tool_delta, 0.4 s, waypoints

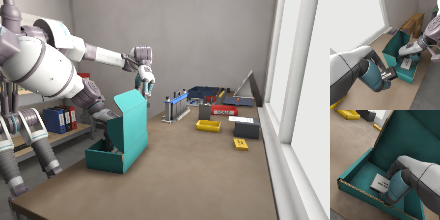R -177 337 668, 0 100 0, 97 0 -26, 34, tips 21 20 153, 22 93 155, 9 56 79. L -114 177 840, -22 96 -14, -55 -1 83, 21, tips 22 -29 153, 23 -85 154, 9 -56 78. Base. Camera 364, 0 26 97, 100 0 0

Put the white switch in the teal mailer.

R500499499500500500504t500496500i500504500m500499500 L500501500500500500485t501492499i501506499m500500500 B500500500
